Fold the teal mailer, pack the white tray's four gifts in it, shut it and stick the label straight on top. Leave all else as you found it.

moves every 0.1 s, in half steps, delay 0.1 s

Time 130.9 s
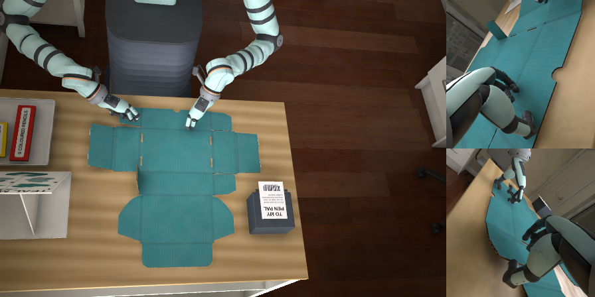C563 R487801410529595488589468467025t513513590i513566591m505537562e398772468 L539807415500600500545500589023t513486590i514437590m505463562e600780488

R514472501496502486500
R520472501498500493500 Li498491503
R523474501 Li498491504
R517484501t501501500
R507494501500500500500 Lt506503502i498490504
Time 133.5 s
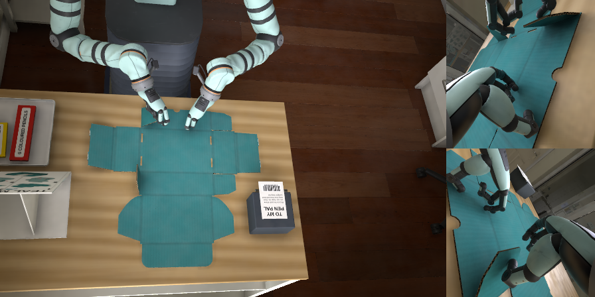C563 R511797408504596472560475424026t516513590i513566591m505537562e435788470 L539806415499600499546501589025t514486591i513432592m505463562e600780488

R521526499497504500500e502498491 Lt501507501
R513520500e500500497 Li498494503
R507514501 Lt501508501i498495503
R506506499
R500498500 L506520502i498495503
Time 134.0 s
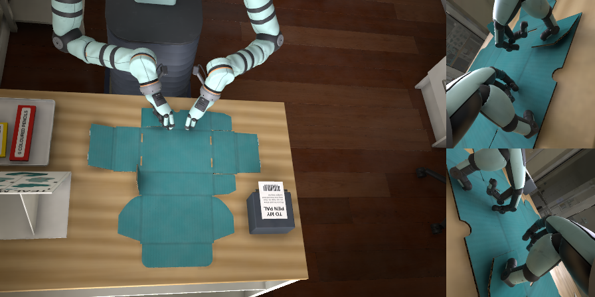C563 R514802408504596471559474423026t516513590i513566591m505537562e436788469 L539806415499600499546501589026t514486591i513432592m505463562e600780488

R487478500 Lt500508500i498496503
R476460498500496500500
R472464500503488500500 Lt501508500
R472478500504482498500 Li498497503
R472482500505480497500t498500500 Lt502508499
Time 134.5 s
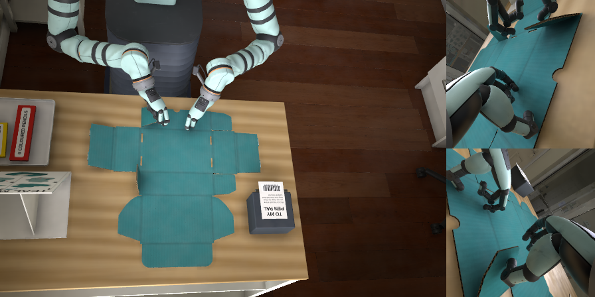C563 R509796408506596472563475427026t516513590i513566591m505537562e432787468 L539806415499600499546501589026t514487591i513433592m505463562e600780488

R473482501504480498500t497500500 L507518504i499497502
R470484501504480498500 L507512504t502508499
R469490500506480499500 L507504504
R469490500506480499500 L505494504i499498502
R465488502506482499500 L503486503t501502498i499499501
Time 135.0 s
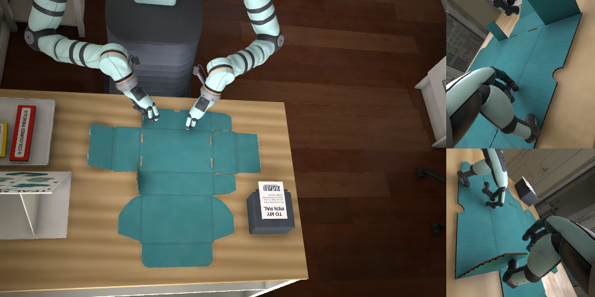C563 R501792408513597478576476439026t514513590i513566591m505537562e418781463 L540806415499600500546501589033t515493591i513431593m505463562e600780488

R449470502502490501500 L502472501t499496499i499501500
R439454502 L500456503t498494499i500503498
R467454502500504503500 L497432503i501503498
R505462504505508504500 L500414503
R528476507509512505500 L513412500499506502500t499499500i500501499
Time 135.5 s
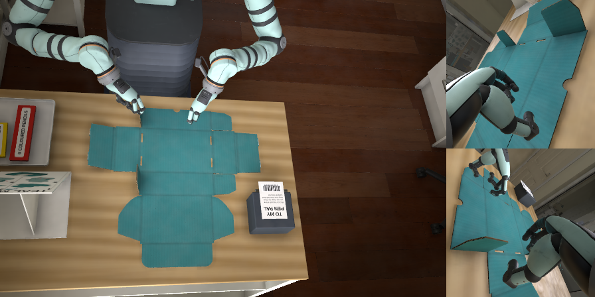C563 R490783408512597480579478442026t514513590i513566591m505537562e405773460 L540794416500600500545500589027t514488590i513433592m505463562e601778483

R536490509509516505500 L524422499497516503500e530466473
R536496509509518505500 L537450499496524505500
R535496511512518505500 L547478500494528508500
R535496511512518505500 L551494501494530508500
R535498511509518505500 L552498499494532508500
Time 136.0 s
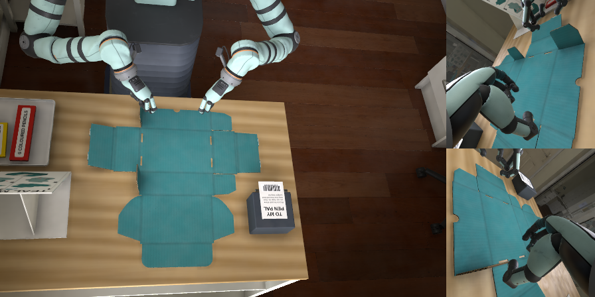C563 R500781411506599489569488429026t514513590i513566591m505537562e417775453 L549780415495600496562506578026t513487590i513434591m505463562e610770481

R534500510509516505500 L552500499492532509500e522492536
R534504510510516503500 L552500499491532508500e514494530
R532516508510516503500 L550502499492532506500e513492521
R529530509509514505500 L547510500492530506500e509494515
R518544507505510504500 L540534499493526505500e494510516
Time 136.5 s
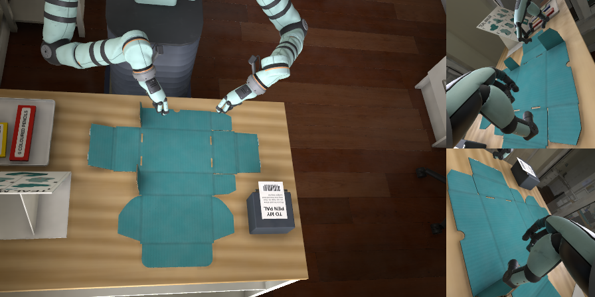C563 R509784413500600498557498418026t514513590i513566591m505537562e432777450 L563781414485598492582517555026t513487590i513434591m505463562e617767491

R505552504 L531562500496520505500e480524518
R499556502 L514580501e469534519
R496554502 L502584501498502499500e465536518
R496532502 L499552502e477522509
R499508502 Le492508501
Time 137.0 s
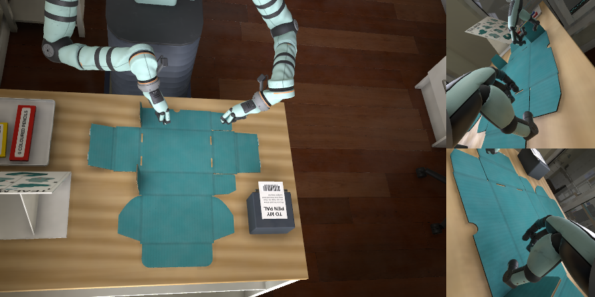C563 R511799414499600499555500416026t514513590i513566591m505537562e432779454 L569799414480598491587522544026t513487590i513434591m505463562e611773496

hold
L499498502
hold
hold
R497496503 L496496502
hold
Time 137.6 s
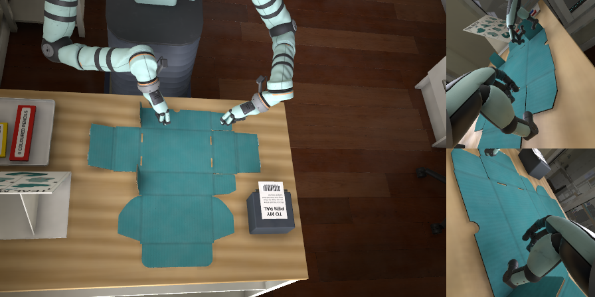C563 R511799413499600499555500416026t514513590i513566591m505537562e431780454 L569800414481598491587521545026t513487590i513434591m505463562e610774497

L496496502
hold
hold
hold
R497514503501500498500 L496510502
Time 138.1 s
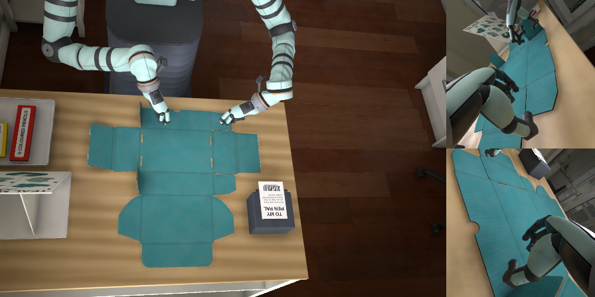C563 R511799414499600499555500416026t514513590i513566591m505537562e431780454 L569800414481598491587521545026t513487590i513434591m505463562e610774496

R496530505503502497500 L493524502
R497528503 L493524502
R499522502 L492518501500502497500
R499522502 L487508500
R499520502 L484500500500500500500
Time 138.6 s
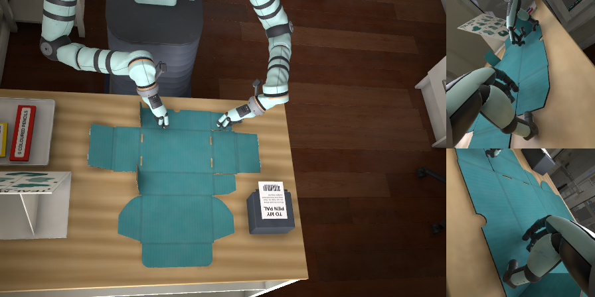C563 R511806414500600501554501416026t514513590i513566591m505537562e430781456 L567806414482598491588520544026t513487590i513434591m505463562e608776497

R503514503 L486498501
R509514502i500500501 L487498500
R510514500 Lt503498499
Rt504500501i500501502 Lt504496499
Rt505499501 Lt504496499
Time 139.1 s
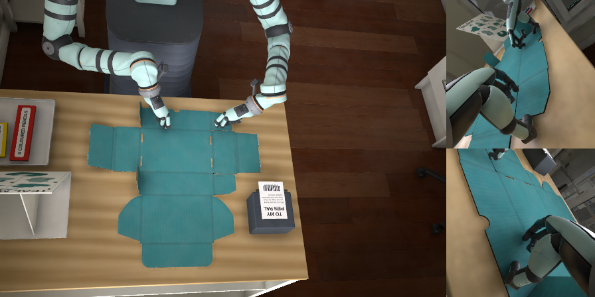C563 R512807414500600500554500416024t510513590i514564590m505537562e431781456 L566806414482598491588520544028t511490591i513434591m505463562e607777496

L490498500t506495499
Rt506500501i499503503
Lt506494498
Rt507500501i499504503 Lt506494498
Rt506499501i499505503 L492494501499498504500t506493498
Ri499506503 L493490502498498506500t507493497
Ri499507503 L493482502495498509500
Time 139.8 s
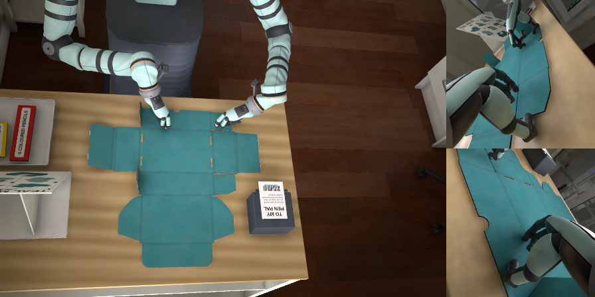C563 R512807414500600500554500416023t513514590i514563590m505537562e431781456 L566805414481598491588521544028t512489591i513434591m505463562e607777496

Rt505498501 L492476501493498515500t507493497
Ri498508503 L489470501491500521500t506494497
L487468503491500521500
Ri498509503 L483470502492498519500
Ri498510503 L479474501494498513500e484514507
